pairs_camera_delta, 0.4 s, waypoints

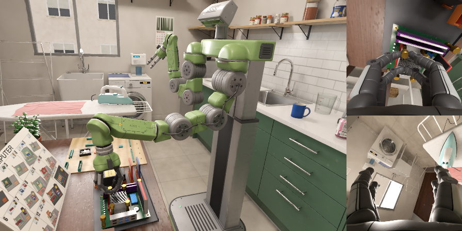R -134 -424 1601, -47 35 81, -56 60 -58, 126, tips 18 -74 147, 18 74 147, -18 74 147, -18 -74 147. L -237 280 789, 8 97 22, 82 -19 54, 13, tips 19 15 147, 18 -14 146, -18 -6 144, -18 7 144. Base. Camera 1381, 4 -94 -34

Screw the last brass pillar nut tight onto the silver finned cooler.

R: position x=+0 y=+0 z=+0 thumb thumb_x=+0 thumb_y=+0 thumb_z=+0 middle middle_x=+0 middle_y=+0 middle_z=+0 ring ring_x=+0 ring_y=+0 ring_z=+0 | L: position x=-14 y=+0 z=-3 rotation rx=-2.3 ry=+49.0 rz=+17.9 grip=-13 thumb thumb_x=+0 thumb_y=-10 thumb_z=-3 index index_x=+0 index_y=+12 index_z=-5 middle middle_x=+0 middle_y=+4 middle_z=-2 ring ring_x=+0 ring_y=-5 ring_z=-2 | base forward=+0 left=+0 turn_left=+0.0
